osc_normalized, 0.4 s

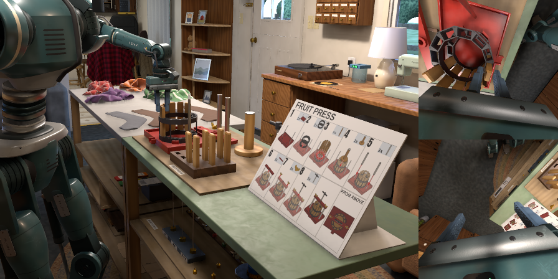R 381 -250 520, 0 0 -100, 0 100 0, 110. L 225 471 153, 0 0 -100, -77 -64 0, 24. Base. Camera 797 -1127 519, -23 93 -28, 97 24 1

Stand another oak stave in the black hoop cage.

[0.000, 0.000, 0.000, 0.000, 0.000, 0.000, -1.00, 0.039, -0.048, 0.209, 0.000, 0.000, 0.000, 0.46, 0.000, 0.000, 0.000]
